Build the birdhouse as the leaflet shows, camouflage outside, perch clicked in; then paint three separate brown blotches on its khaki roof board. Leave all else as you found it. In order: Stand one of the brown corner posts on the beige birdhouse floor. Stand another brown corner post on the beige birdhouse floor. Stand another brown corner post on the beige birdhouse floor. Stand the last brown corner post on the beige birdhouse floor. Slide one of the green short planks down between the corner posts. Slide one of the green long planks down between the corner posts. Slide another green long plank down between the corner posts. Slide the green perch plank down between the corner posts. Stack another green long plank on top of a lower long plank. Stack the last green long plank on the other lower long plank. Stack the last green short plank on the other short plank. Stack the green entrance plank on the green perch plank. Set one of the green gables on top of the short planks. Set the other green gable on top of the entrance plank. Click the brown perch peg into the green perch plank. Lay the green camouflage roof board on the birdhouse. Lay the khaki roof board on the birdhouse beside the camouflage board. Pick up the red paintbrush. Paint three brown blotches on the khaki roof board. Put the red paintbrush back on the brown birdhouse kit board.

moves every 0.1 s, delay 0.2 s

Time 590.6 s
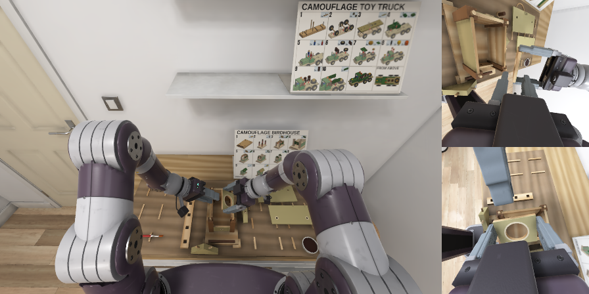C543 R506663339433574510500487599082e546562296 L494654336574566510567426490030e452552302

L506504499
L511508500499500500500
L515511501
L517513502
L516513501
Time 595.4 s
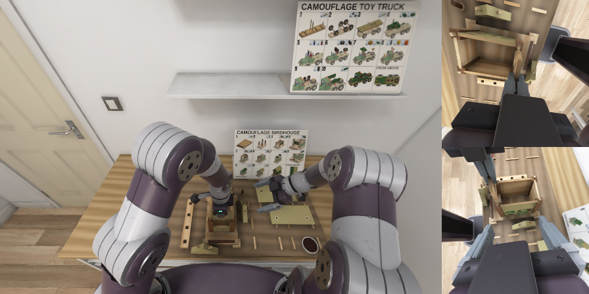C543 R538660340433574510500486599094e561561295 L499668327500600500500500400007e479551297

L498505500
L498505499499501500500
L499506499
L499506499500500500500
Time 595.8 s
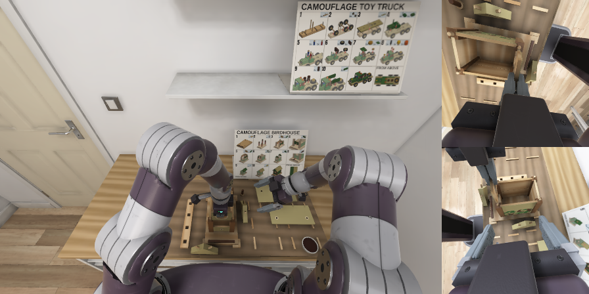C543 R538660340433574510500486599094e561561295 L499670328499600500500500400007e480552298

L499505499
L499505499
L499506499
hold
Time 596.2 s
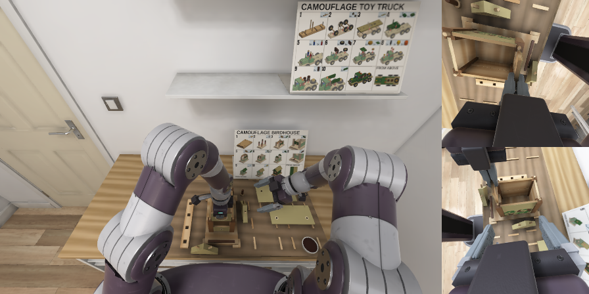C543 R538660340433574510500486599094e561561296 L499672328498600499500499400007e481554300

hold
hold
hold
hold
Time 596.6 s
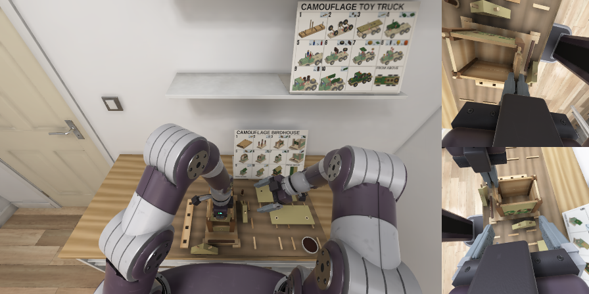C543 R538660340433574510500486599094e561562296 L499673328498600499500499400008e481554301

L499499499
L499496499
L499493499
L499490498
L499489498
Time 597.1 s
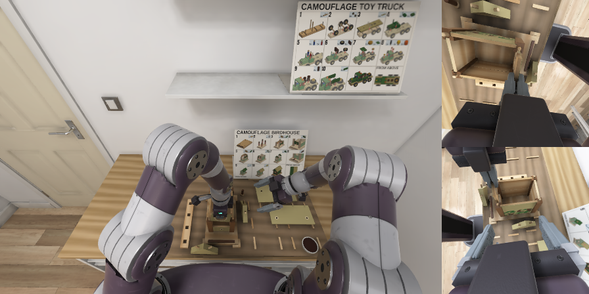C543 R538660340433574510500487599094e561561295 L499673328499600499500499400007e481554300

L499490499
L499492499
hold
L499498500
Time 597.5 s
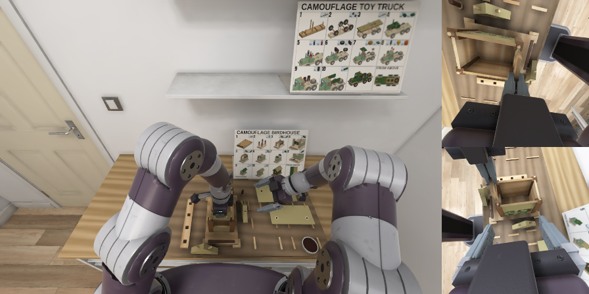C543 R538660340433574510500486599094e561561295 L499669328499600499500499400007e479552298

hold
hold
hold
hold
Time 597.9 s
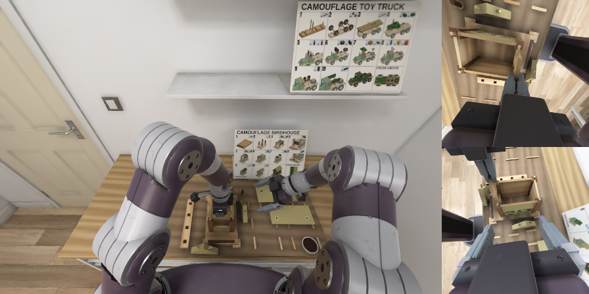C543 R538660340433574510500486599094e561561295 L499668328499600499500499400007e479551297

L500500499500500499500
L500500499500500497500
L499501499501500496500
L499501498501500495500
L500501498500500495500
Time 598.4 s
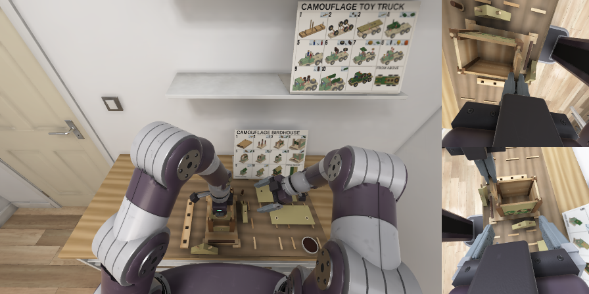C543 R538660340433574510500486599094e561561295 L499668328501600499500499400007e478551297

L500501499500500495500
L500501499500500495500
L500501499500500496500
L499501499500500497500
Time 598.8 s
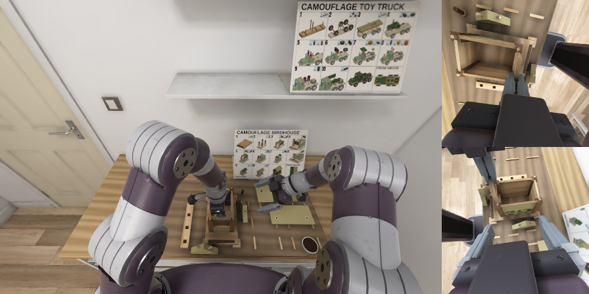C543 R538660340433574510500486599094e561561295 L499669328509600499500499400007e476551298

L499502499
L500503499
L500504499
L499505499
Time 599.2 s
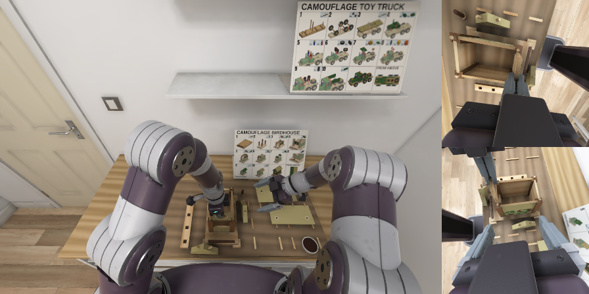C543 R538660340433574510500486599094e561561295 L499670328512599499500499400007e476551299

L499506499
L499506499
L499505499
L500503499
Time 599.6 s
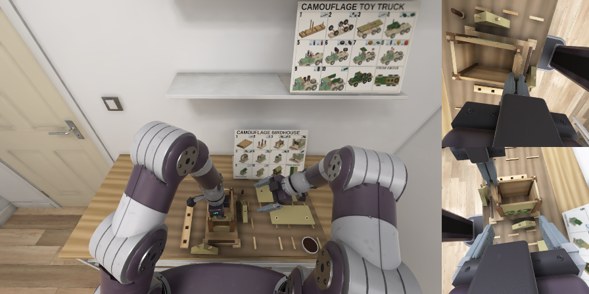C543 R538660340433574510500486599094e561561295 L499672328512599499500499400007e476553300

L500501499
hold
L499500499
hold
hold
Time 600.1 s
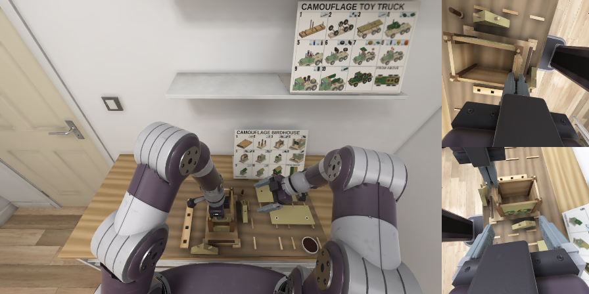C543 R538660340433574510500486599094e561561295 L499674328512599499500499400007e477554301

hold
R498500500497503501500 L499503499
R496501502493508501500 L499507499
R493503505487515502500 L499514499
R491505507481521503500 L499520499
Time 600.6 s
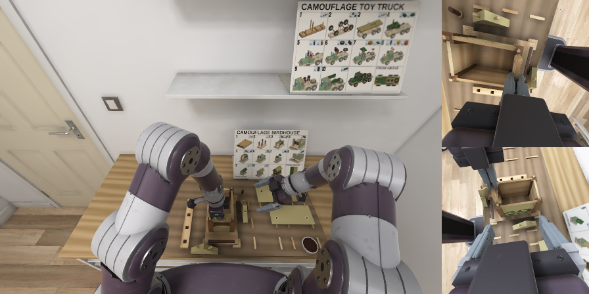C543 R537660340433574510503490599094e561562296 L499675328512599499500499400007e477554302

R489507510476527504500 L500523499
R488508511473530504500 L500523499
R488508511473531502500 L499518499
R489508510474530498500 L498512499
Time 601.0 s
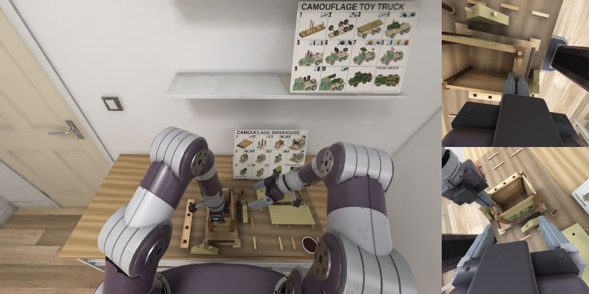C543 R534663344433574510536521591094e561563300 L499684327512599499500499400007e480560307

R491508508477527491500 L498506498
R494508506480525485460 L499502498501500500515
R497507505483523478460 L499501499500500500500
R499507504485521474460 L500498500
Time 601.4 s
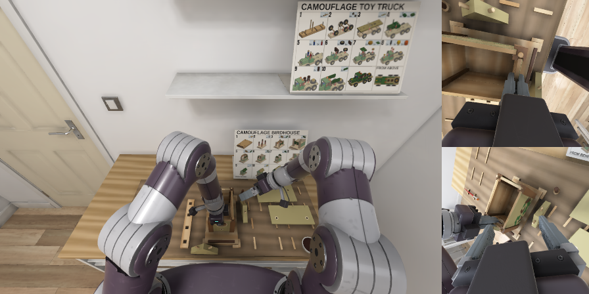C543 R530667349443582508571544555094e556563305 L499689328512599500500500400008e481565309

R500507504489520473476 L499490499
R500509504492519474500 L499481499
R500515503495516478500 L498473499
R501523503497512484500 L496468500
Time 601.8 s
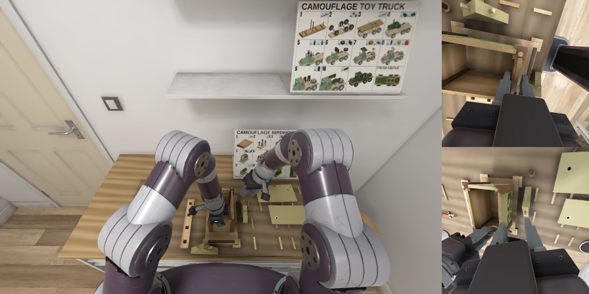C543 R530671351479598502596520521038e545559306 L499686327512599499500499400022e481564308

R501532501498507490500 L487469503500500501500
R500538500 L474475505500500503500
R500535499500501499500 L459483509500500504500
R501529498 L448489511500500505500
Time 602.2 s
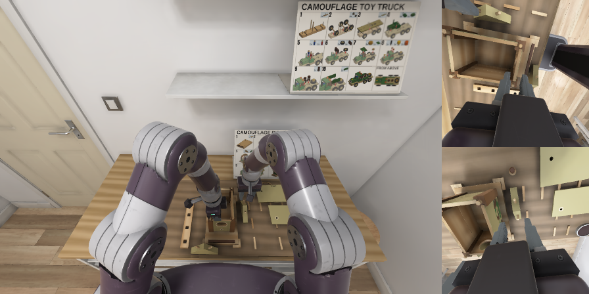C543 R530682353499600499600501506038e537565313 L495674328512599500500500400022e476554302

R500518498501500500500 L441492512500500505500
R500509498 L440494512500500506500
L445495511500500506500
L453495510500499505500
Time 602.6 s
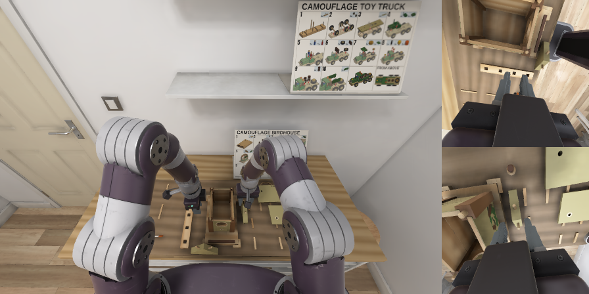C543 R530693352500600499600500505038e535574319 L473669333506600500500500400022e464550301

R501500499 L467496506500499504500
L481498503500500503500
L491499501
hold
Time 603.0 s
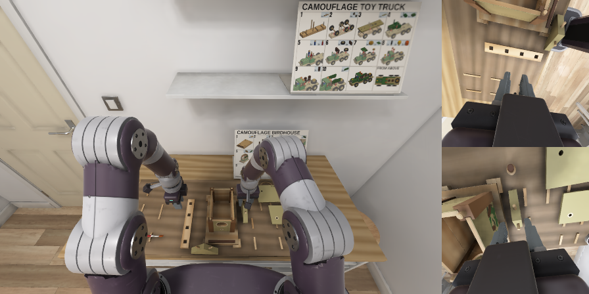C543 R530694352500600500600500505038e536574319 L456668337501600499500499400022e455550302

R500499499
hold
hold
hold
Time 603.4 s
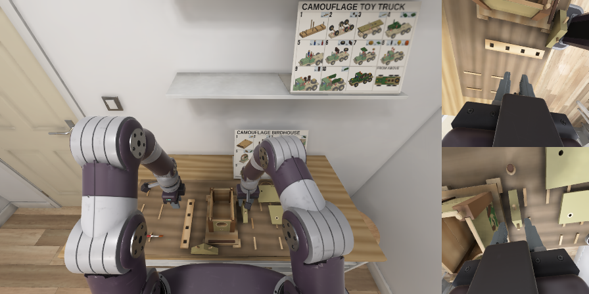C543 R530694352500600500600500505038e535575319 L454668337500600499500499400022e454550302

R501499499 L501499499
L502499499
hold
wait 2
R501503500
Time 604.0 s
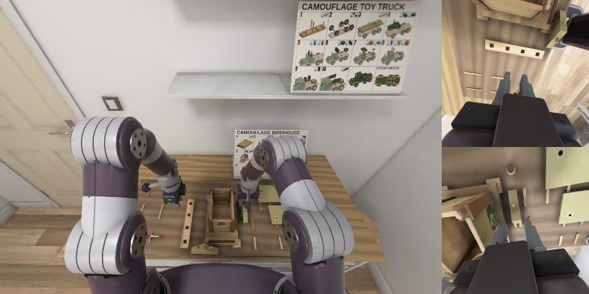C543 R530694352500600500600500505038e536574319 L455668337500600499500499400022e454550302

R501507500
R501513499
R501518499
R501519499
R501517500
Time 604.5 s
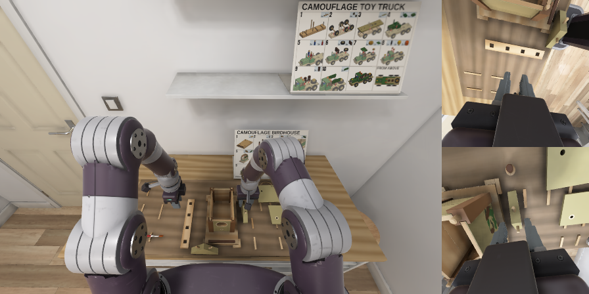C543 R530697352500600499600500505038e535577321 L455668337500600499500499400022e454550302

R501512499
R500506499501500500462
R500501499
hold
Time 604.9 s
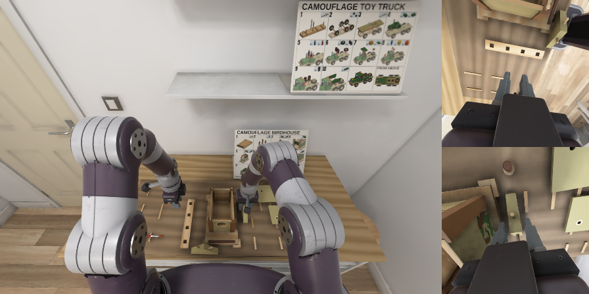C543 R531704352500600499600500505038e535583323 L455668337500600499500499400022e454550302

hold
hold
R500498499
R500496499
R500488499
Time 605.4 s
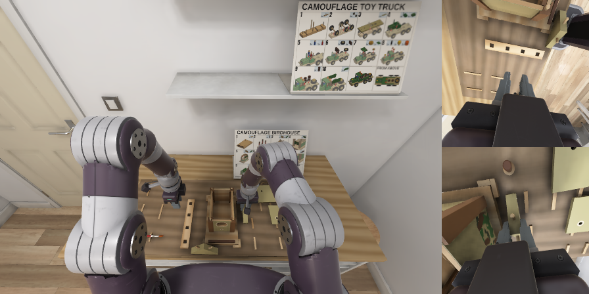C543 R531705352500600500600500505022e535584324 L455668337500600499500499400022e454550302

R500480500500499500500
R499470500500497500500
R497463500500495500500
R495458501499493500500
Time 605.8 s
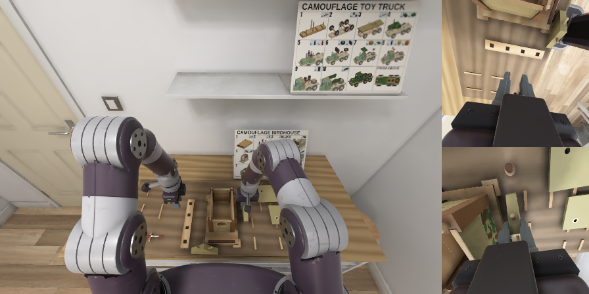C543 R531699352500600500600500507022e535580322 L455668337500600499500499400022e454550302

R493456502499491500500
R493455502499489500500
R492455503500488500500
R491457503500486500500
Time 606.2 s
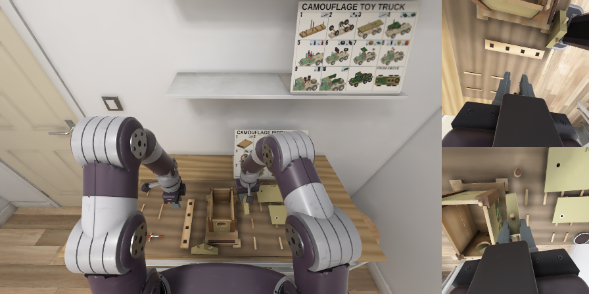C543 R528681354500600500598500518022e536568315 L455668337500600499500499400022e454550302

R489461503499483500500
R484469506499476500500
R480478509500470500500
R476488511500464500500
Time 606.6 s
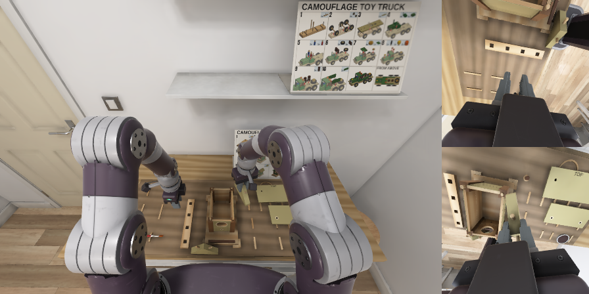C543 R524664356500600500591500541022e535558307 L455667337500600499500499400022e454550302

R473495512500459500500
R472499512500457500500
R472501512501458500500
R476507510501463500500
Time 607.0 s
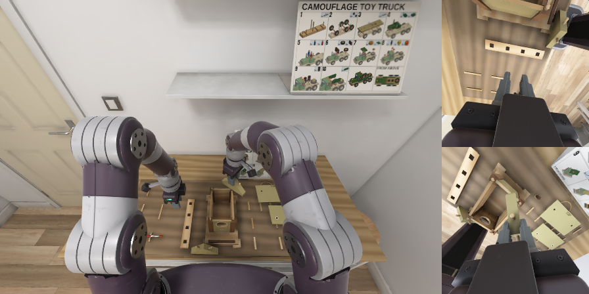C543 R515659360500600499562501579022e531559308 L455668337500600499500499400022e454550302

R480512508501469501500
R487515505500479501500
R493515502500488501500
R498511500
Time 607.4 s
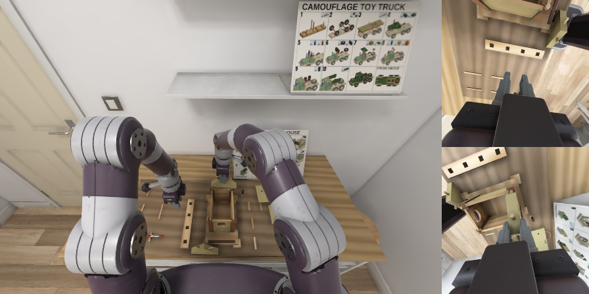C543 R504663365501600499506501600022e525565312 L455668337500600499500499400022e455550302

R500505499501499500500
R501501499
R501500499
hold
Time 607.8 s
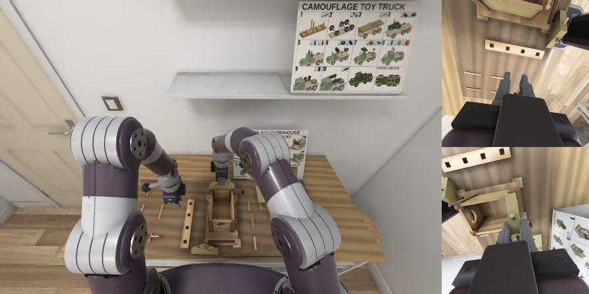C543 R502668366500600500499500600022e523568314 L455668337500600499500499400022e454550302

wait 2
R500500499
R500501500
R501502500499500500500
R501504500
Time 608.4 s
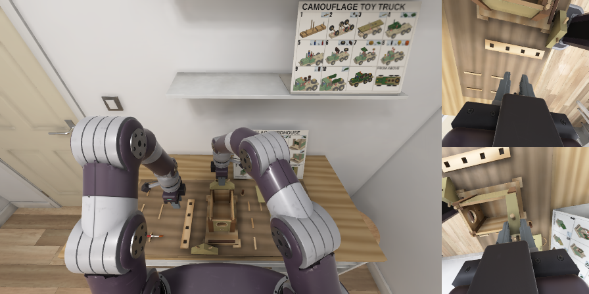C543 R502668366500600500500500600022e523569314 L455668337500600499500499400022e454550302

R500505500
R500504499
R501503499
R501502499
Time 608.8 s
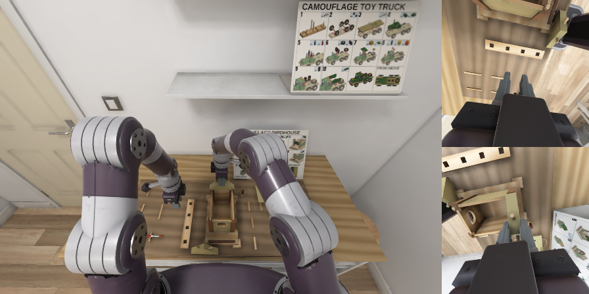C543 R502670366500600499500501600022e523570315 L455668337500600499500499400022e454550302

R501501499
hold
hold
hold
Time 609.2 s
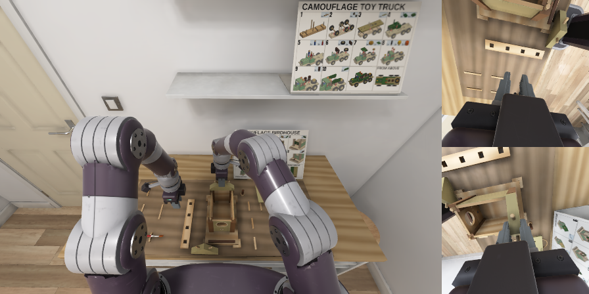C543 R502671366500600499500501600022e523571316 L455668337500600499500499400022e454550302

R500500499 L504503495500500501516
R500501499 L509507489
R501503499 L517514481
R501503499 L525521473
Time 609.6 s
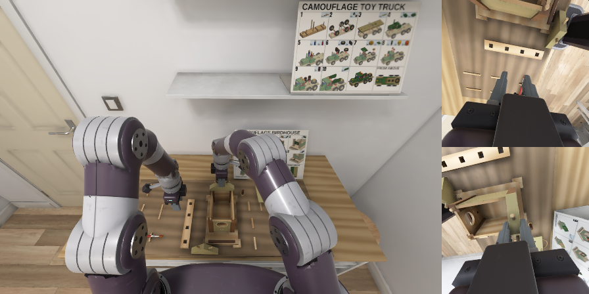C543 R502672366501600499500501600022e523571316 L456669336499600499500499400038e455550302

R501502499 L531527465e523511512
R501502498500501500515 L534530462500501499500e528516511
Re500502500 L533529463e530520504
L530527465
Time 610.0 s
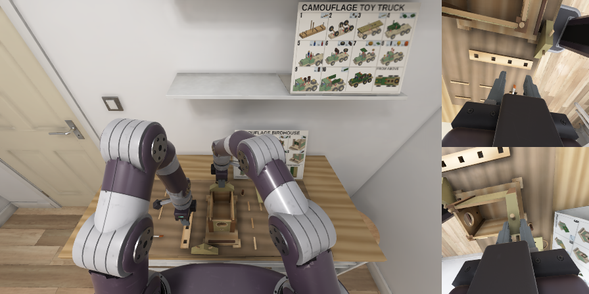C543 R502673367500600499500501600022e522572316 L467679324499600499500499400038e462554305

R500496500 L526523469
R500488499 L522521473
R501479499 L515514480
R502471499 L509507489
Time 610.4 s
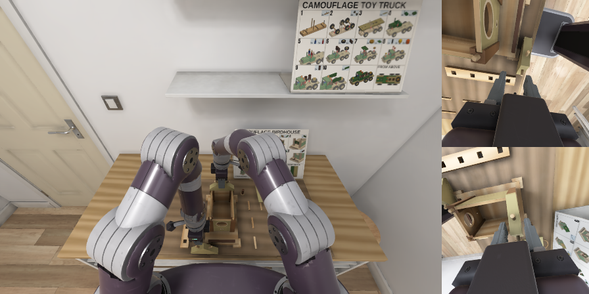C543 R502671366500600499500501600037e522571316 L479689310499600499499499400038e476561307

R508471498 L504502495
R517477496 Le480504467
R531488494 Le479503467
R544500492 L500500500
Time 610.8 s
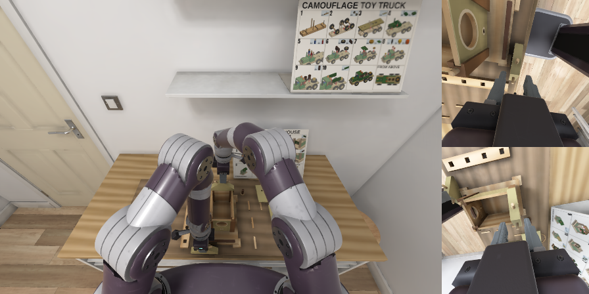C543 R504661366500600499500501600037e524565313 L482692307499600499500499400038e483565307

R554509490 Le479503467
R558512489501500500500 Le480503467
R557513489 Le480503466
R554512489 Le480503466
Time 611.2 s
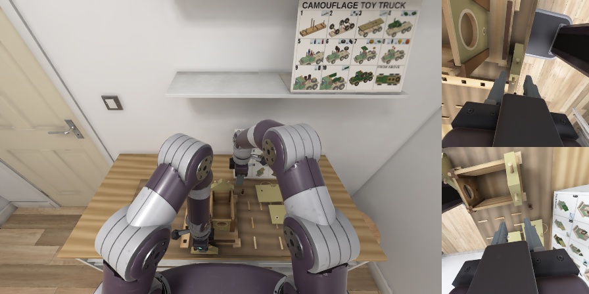C543 R521660363500600499500501600037e534560310 L482692307499600499499499400038e483565307

R544510491 L500499499
R532508493 Le480503466
R519504496 Le480503466
R507501498 Le480503467
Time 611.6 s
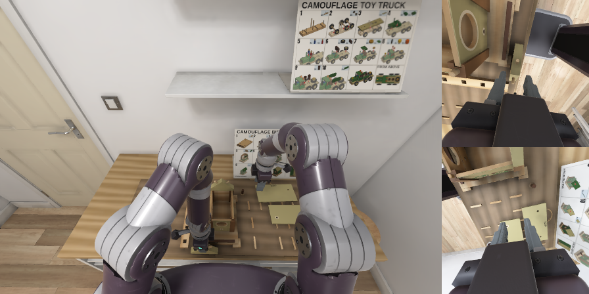C543 R545666359499600500501500600037e545559310 L482692307499600499499499400038e482565307

Le480503467
Le480503467
R500499499 Le480503467
Le480503467
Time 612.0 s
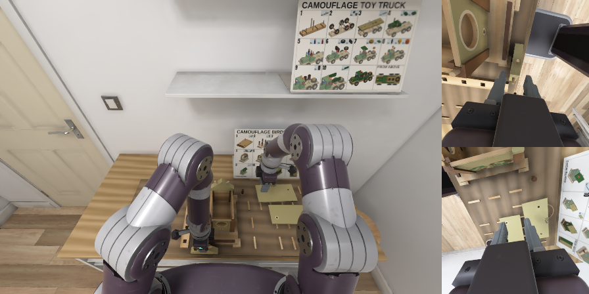C543 R548667358500600500500500600037e547559310 L482692307499600499499499400038e482565307

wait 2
L499500499
L499503499
L499507499
L499513499
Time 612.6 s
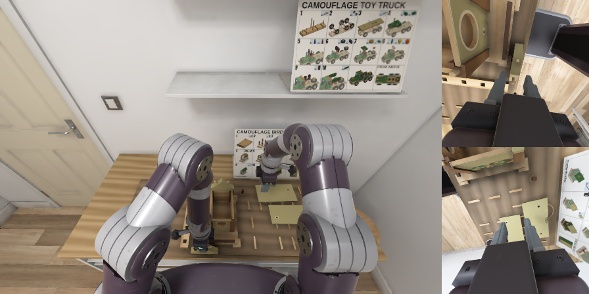C543 R548667358500600500500500600037e547559310 L482692307499600499499499400038e482565307

L499518499
L499519499
L499517499
L499511499
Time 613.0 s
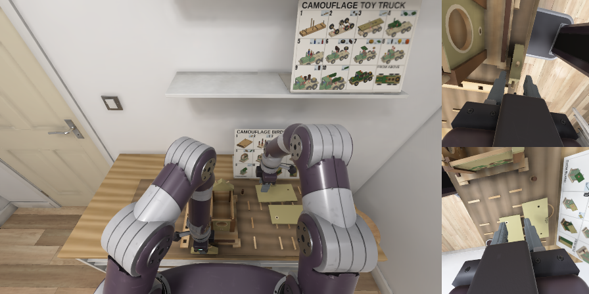C543 R548667358500600500500500600037e547559310 L482698307499600499499499400038e484571311

L500505499
L500502499
hold
hold
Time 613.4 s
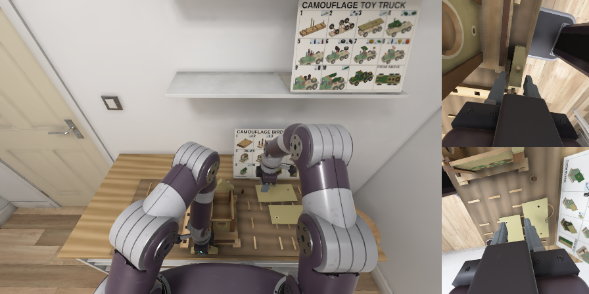C543 R548667358500600500500500600037e547559310 L482703307499600499499499400038e486577313

L499499499501500500462
hold
hold
hold
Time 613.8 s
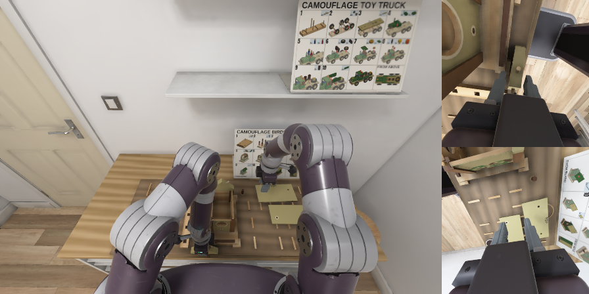C543 R548667358500600500500501600037e547559310 L482704307499600500499500400038e486577313

hold
hold
hold
L500498499
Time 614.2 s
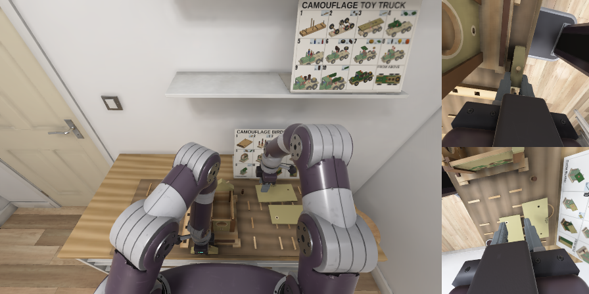C543 R548667358500600500500500600037e547559310 L482704307499600500499500400021e486577313

L500495499
L500489500
L501481501
L504472504
L507466508
